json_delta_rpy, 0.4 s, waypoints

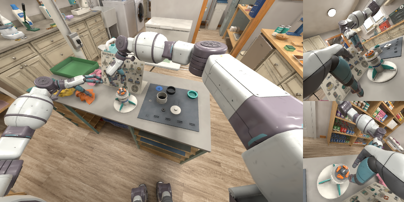R 713 167 211, -1 -3 -100, -40 92 -3, 16, tips 21 32 154, 23 84 155, 8 54 93. L 717 345 174, 22 -55 -80, -31 74 -60, 119, tips 21 14 152, 30 -130 154, 6 -130 154. Base. Head -6 52. Camera 148 -8 701, 61 -7 -79, -11 -99 0

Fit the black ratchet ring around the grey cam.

{"right": {"position": {"x": -0.3, "y": 0.0, "z": -0.4}, "rotation": {"roll": 0.5, "pitch": -0.1, "yaw": 0.0}, "grip": 0.43, "thumb": {"thumb_x": 0.0, "thumb_y": -27.2, "thumb_z": 2.0}, "index": {"index_x": 5.0, "index_y": 29.4, "index_z": 2.0}, "middle": {"middle_x": -2.0, "middle_y": 12.0, "middle_z": 38.2}}, "left": {"position": {"x": -0.8, "y": 0.2, "z": 0.4}, "thumb": {"thumb_x": 0.0, "thumb_y": -0.1, "thumb_z": 0.0}, "index": {"index_x": 0.0, "index_y": 0.1, "index_z": 0.0}, "middle": {"middle_x": 0.0, "middle_y": 0.1, "middle_z": 0.0}}, "base": {"forward": -0.2, "left": 0.2, "turn_left": 0.0}}
